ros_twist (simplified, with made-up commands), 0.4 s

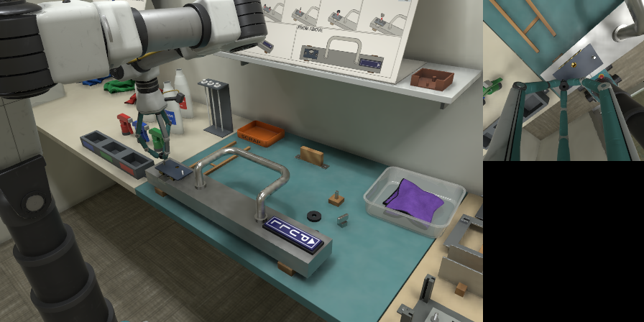R 406 97 114, 0 0 -100, -95 -31 0, 15, tips 0 -14 199, 13 7 199, -12 7 199. Base. Camera -146 -763 672, 61 59 -52, 66 -75 -8

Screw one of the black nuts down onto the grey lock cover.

twist: {linear: {x: 0.005, y: 0.003, z: -0.008}, angular: {x: 0.00, y: 0.00, z: 0.00}}
gripper: {position: 0.000}
thumb: {thumb_x: 0.000, thumb_y: -0.003, thumb_z: 0.002}
index: {index_x: -0.003, index_y: 0.001, index_z: 0.000}
middle: {middle_x: 0.000, middle_y: 0.000, middle_z: 0.000}
cmd_vel: {linear: {x: 0.000, y: 0.000}, angular: {z: 0.000}}
